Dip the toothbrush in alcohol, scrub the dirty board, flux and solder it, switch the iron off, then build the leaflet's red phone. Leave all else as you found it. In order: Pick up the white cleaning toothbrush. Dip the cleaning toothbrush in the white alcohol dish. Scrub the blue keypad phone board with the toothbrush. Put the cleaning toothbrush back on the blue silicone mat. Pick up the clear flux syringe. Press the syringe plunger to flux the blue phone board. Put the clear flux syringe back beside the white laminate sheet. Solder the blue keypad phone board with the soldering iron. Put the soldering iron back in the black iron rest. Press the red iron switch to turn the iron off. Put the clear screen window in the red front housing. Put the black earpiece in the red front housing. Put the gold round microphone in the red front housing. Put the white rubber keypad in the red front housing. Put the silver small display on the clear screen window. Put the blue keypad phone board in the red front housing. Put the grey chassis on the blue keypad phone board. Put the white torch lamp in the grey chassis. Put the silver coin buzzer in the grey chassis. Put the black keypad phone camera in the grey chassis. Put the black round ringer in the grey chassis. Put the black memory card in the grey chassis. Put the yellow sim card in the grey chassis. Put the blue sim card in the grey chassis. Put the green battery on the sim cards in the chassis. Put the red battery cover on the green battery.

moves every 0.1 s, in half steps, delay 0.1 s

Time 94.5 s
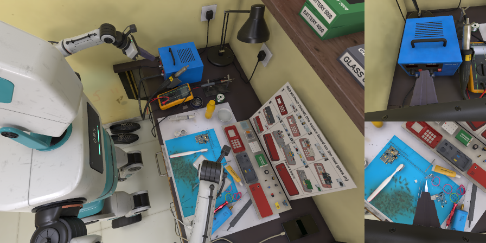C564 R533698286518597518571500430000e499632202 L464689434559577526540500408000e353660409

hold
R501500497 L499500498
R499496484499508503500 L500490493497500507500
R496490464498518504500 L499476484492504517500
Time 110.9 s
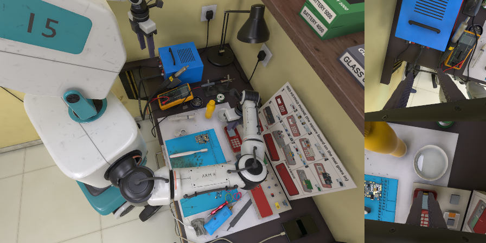C564 R564720347497600499596503527013e550640275 L461666420500600500566500425060e387605427

R500504500
hold
R500502500500500500514
R500500500500500500505
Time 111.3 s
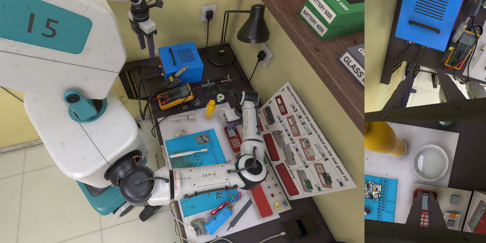C564 R564721347497600499596503527013e550641276 L461666420500600500566500425060e387605427

hold
hold
hold
hold
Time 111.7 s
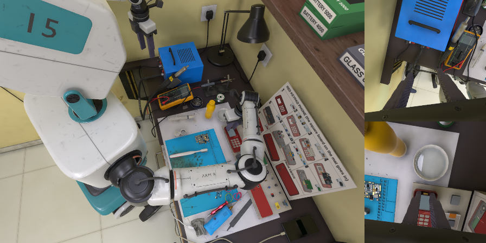C564 R564721347497600499596503527018e550641276 L461666420500600500566500425060e387605427

hold
hold
hold
hold
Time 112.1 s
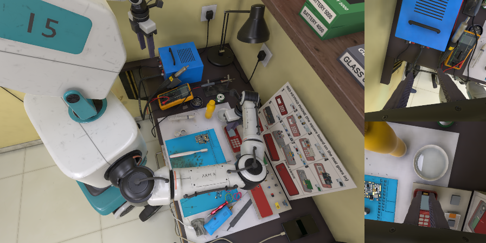C564 R564721347497600499596503528018e550641276 L461666420500600500566500425060e387605427

R501488502
R503474498500500500497
R512464478500500500507
R523466454
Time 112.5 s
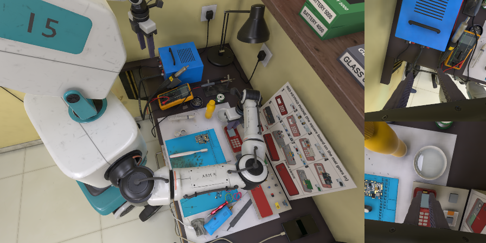C564 R565717347497600499596503528016e550640275 L461666420500600500566500425060e387605427

R536478434
R543494420
R545500411e500492433
R545500411
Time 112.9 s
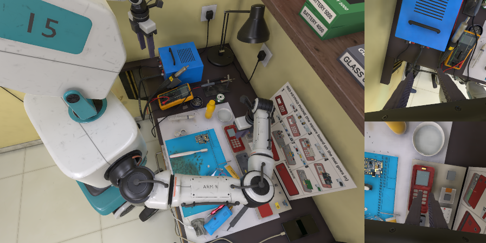C564 R573714332497600499596503528015e551638263 L461666420500600500566500425060e387605427

R546500413
R546502413
R545500411
R545500411
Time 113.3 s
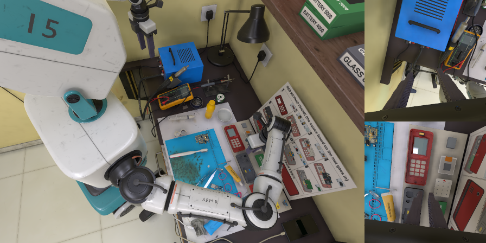C564 R583713312497600500596503528015e549637249 L461665420500600500566500425060e387605427

R546500413
R544500414e489490462
R542502418
R539506427
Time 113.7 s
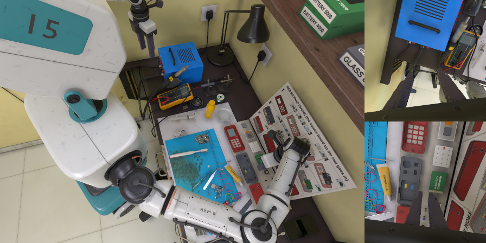C564 R593714293497600499596503528015e546636239 L461666420500600500566500425060e387605427

R525516453
R510520479
R504514495
R502506499
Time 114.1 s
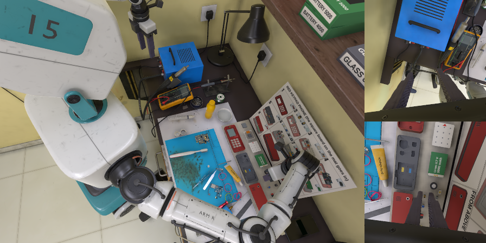C564 R597717285497600500596503528015e545637235 L461665420500600500566500425060e387605427

hold
hold
R498508501500502500500
R497514502
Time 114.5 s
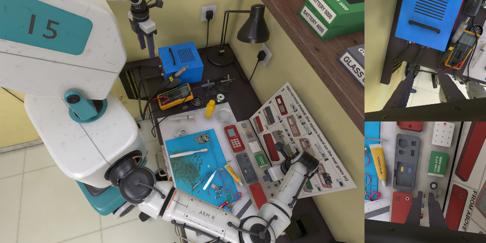C564 R598717285497600499596503527015e545637235 L461665420500600500566500425060e387605427

R498516501
R499514498
R499510498
hold
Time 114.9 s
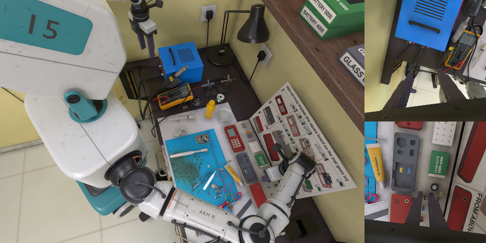C564 R597720285497600499596503527015e545638235 L461666420500600500566500425060e387605427

hold
R500500500500500500491
hold
hold
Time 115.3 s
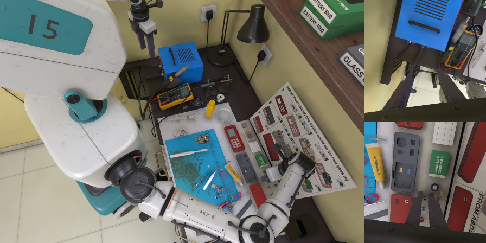C564 R597721285497600499596503527015e545638235 L461666420500600500566500425060e387605427

hold
hold
hold
R501486502
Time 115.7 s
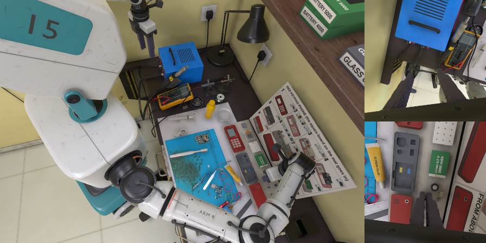C564 R597721285497600499596503527005e545638235 L461666420500600500566500425060e387605427

R499472506
R485466524
R467470548
R454480568
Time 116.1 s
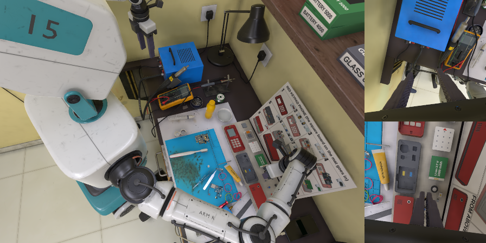C564 R595715288497600499596503527005e545637235 L461665420500600500566500425060e387605427

R444494579
R442500583e512494533
R440502584
R440500584
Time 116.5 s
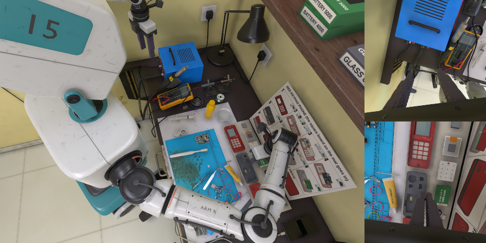C564 R583713306498600499596503527005e547636241 L461665420500600500566500425060e387605427

R444504579
R460516557
R476530532
R490532514
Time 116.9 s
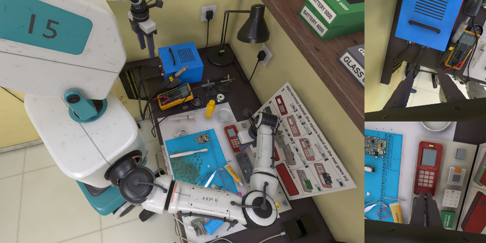C564 R573716320497600499596503527005e549637250 L461666420500600500566500425060e387605427

R498524504
R500512500
hold
hold
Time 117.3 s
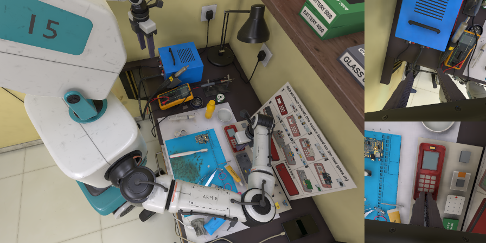C564 R572720321497600499596503527005e549639252 L461666420500600500566500425060e387605427

R499502498
R499504498
R502506499
hold
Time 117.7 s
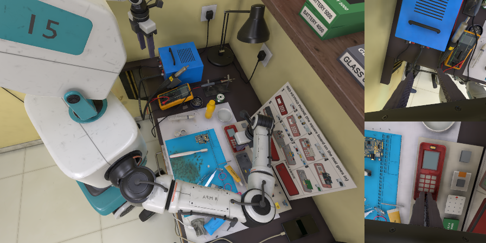C564 R572720321497600499596503527005e549639251 L461665420500600500566500425060e387605427

R500504500
R498500501500498500505
hold
R500500500500500500500
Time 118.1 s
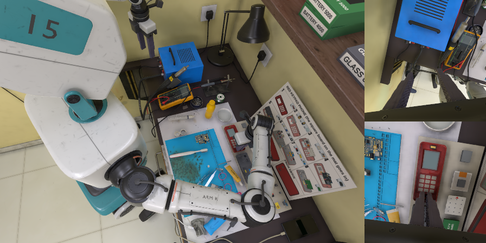C564 R572721321497600499596503527005e549640252 L461666420500600500566500425060e387605427

hold
hold
hold
hold
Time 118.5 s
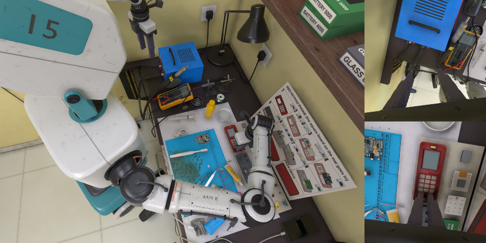C564 R572721321497600499596503527010e549640252 L461666420500600500566500425060e387605427

hold
R500486500
R503472501500504500540
R511464502500520500540
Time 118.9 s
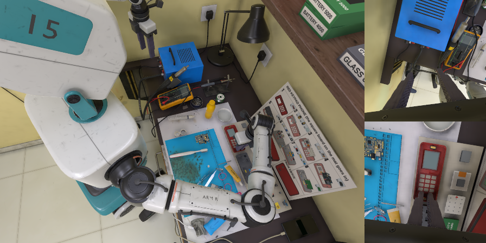C564 R572719321497600499596503527010e549639251 L461666420500600500566500425060e387605427

R520466501499540498540
R528478503499558498540e503484512
R531492504497568499540
R531500504497572499500
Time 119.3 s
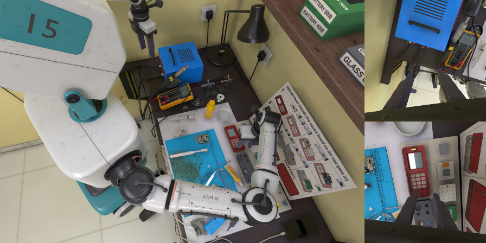C564 R577713321498600499600502493048e550637252 L461665420500600500566500425060e387605427

R533502503499572498500
R533500503499572498500
R533500503497572499500
R533500503497572499500
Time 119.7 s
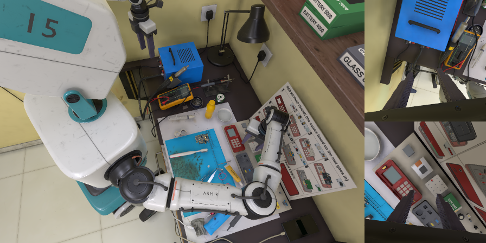C564 R584713322498600499581502442056e550637256 L461666420500600500566500425060e387605427

R532500505499572498500e502496522
R531502504499570498500
R528504503498562501500
R517514501498540501500
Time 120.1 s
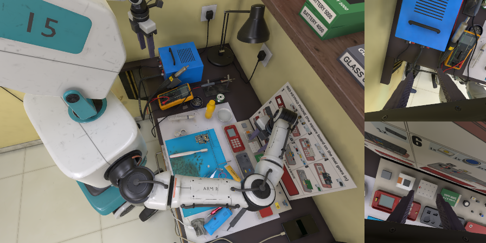C564 R590714323497600499540500409056e550637261 L461665420500600500566500425060e387605427

R508522502500520500500
R503516501
R500506500
hold
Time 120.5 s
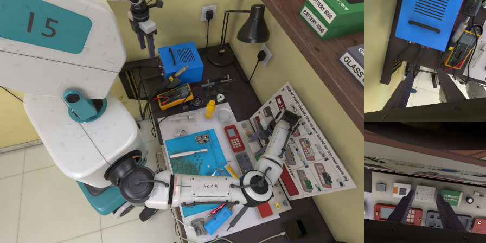C564 R592717323496600499527500404056e550639264 L461666420500600500566500425060e387605427

hold
R498510501
R497518499
R497522499
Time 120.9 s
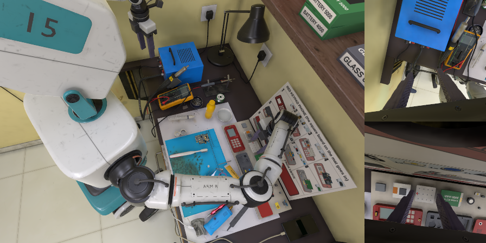C564 R592718323496600499527500404056e550639264 L461666420500600500566500425060e387605427

R500518500
R500510500499500498500
hold
hold
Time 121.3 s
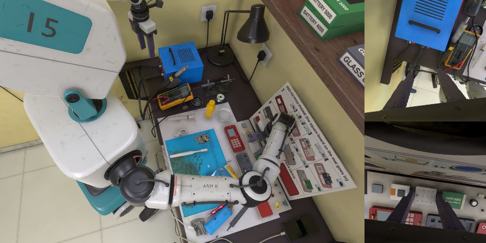C564 R592722323497600499527500404056e550641264 L461666420500600500566500425060e387605427

R500500500500500500492
hold
hold
hold
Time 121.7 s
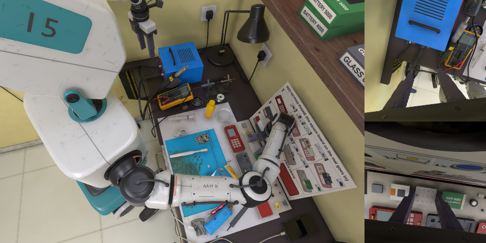C564 R592721323497600499527500404051e550641264 L461666420500600500566500425060e387605427

hold
hold
R500484500
R497468502
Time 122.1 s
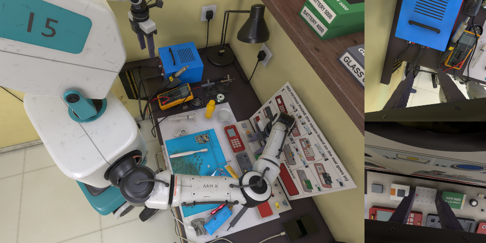C564 R592721323497600499527499404051e550641264 L461666420500600500566500425060e387605427

R474462507
R444466513497500499500e502480484
R417478518493500500500e500478486
R407496522493500500500
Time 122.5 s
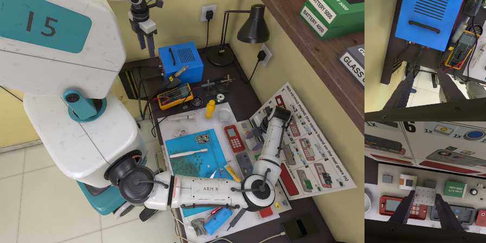C564 R583714325498600497527498404051e550638261 L461665420500600500566500425060e387605427

R427520516493500500500
R454532510
R479536504
R494528502
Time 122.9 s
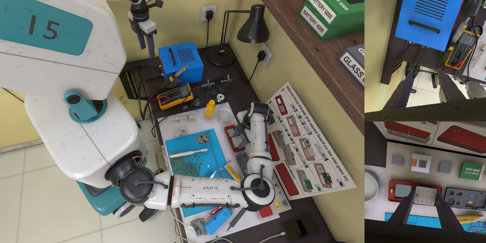C564 R570718328499600493527494404051e551637261 L461665420500600500566500425060e387606427

hold
R500504500
hold
hold
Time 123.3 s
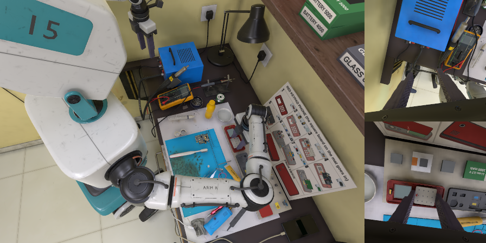C564 R569721328499600494527494404051e550639261 L461665420500600500566500425060e387606427

hold
R501500502500502500500
hold
R500500500
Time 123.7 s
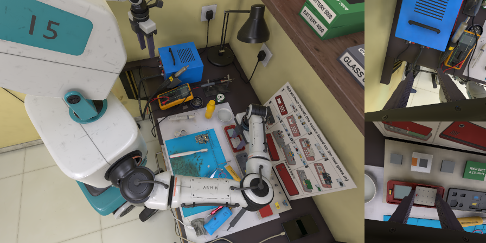C564 R570721328498600494526494404051e550639262 L461666420500600500566500425060e387606427

hold
hold
hold
R500500500500500500514
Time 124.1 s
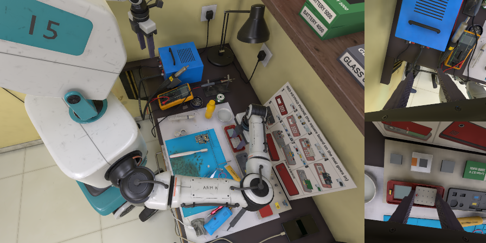C564 R569721328498600494526494404051e550639262 L461666420500600500566500425060e387606427

R500500500500500500505
hold
hold
hold
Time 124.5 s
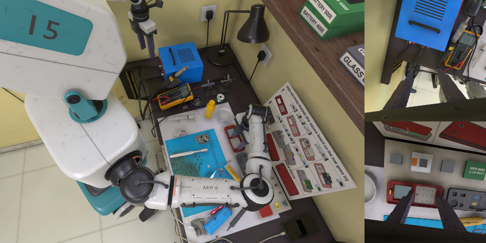C564 R569721328498600494526494404056e550639262 L461666420500600500566500425060e387606427

hold
hold
hold
hold
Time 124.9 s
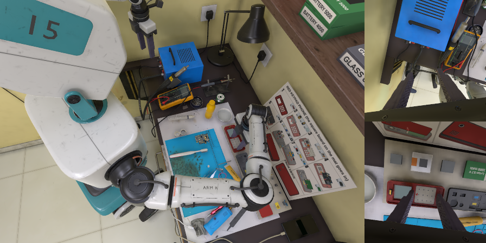C564 R569721328498600494526494404056e550639261 L461666420500600500566500425060e387606427

hold
R500486500
R503474501500504500471
R510466505500522500500
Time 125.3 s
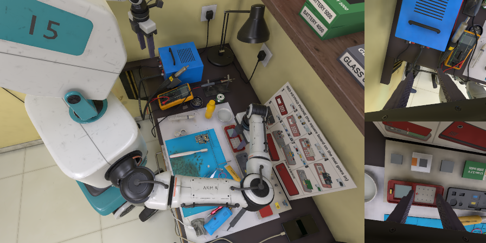C564 R570719328498600494526494404056e550639261 L461666420500600500566500425060e387606427

R517468508500542500500
R523480514502558499500
R529494515501568497500
R530500514501572497500e501496523
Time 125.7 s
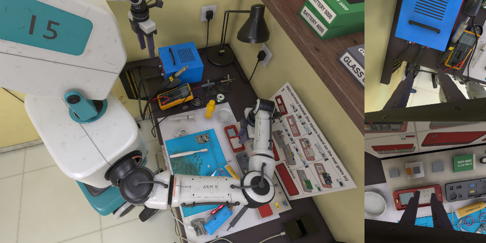C564 R574713330497600495492495400027e551637263 L461666420500600500566500425060e387606427

R529500515501572497500
R529500515501572497500
R530502514501570497500
R530500514501570497500
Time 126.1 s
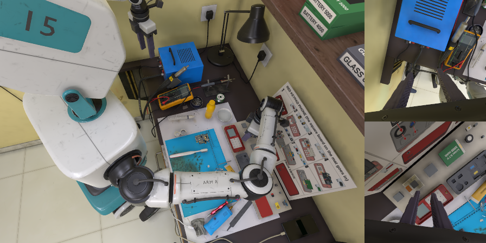C564 R580714334496600497441495420027e550637268 L461666420500600500566500425060e387605427

R529500515501572497500
R529502515501568497500e498496523
R526504511501560497500
R517512508501542497500
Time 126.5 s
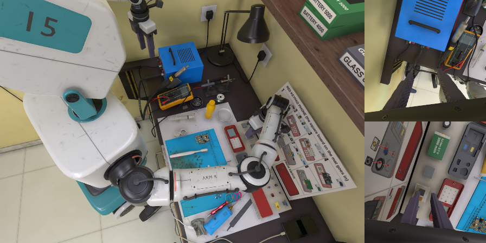C564 R586714337496600499409496460027e550638273 L461666420500600500566500425060e387605427

R507522503499520498500
R503518501
hold
hold
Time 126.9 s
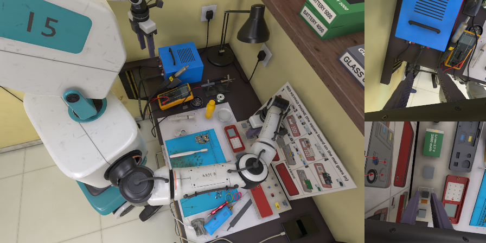C564 R588717337497600499404497473027e550639276 L461665420500600500566500425060e387605427

hold
R500508500
R500516500
R497518499
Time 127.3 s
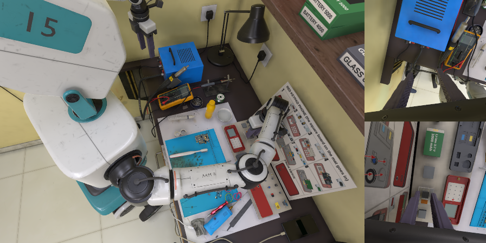C564 R588718337497600499404497473027e550639276 L461665420500600500566500425060e387605427

R498514501
R500508500
R500504500
hold
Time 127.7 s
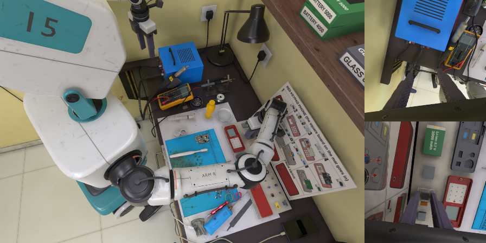C564 R588721337497600499404497473027e549641276 L461666420500600500566500425060e387605427

R500500500500500500487
hold
hold
hold
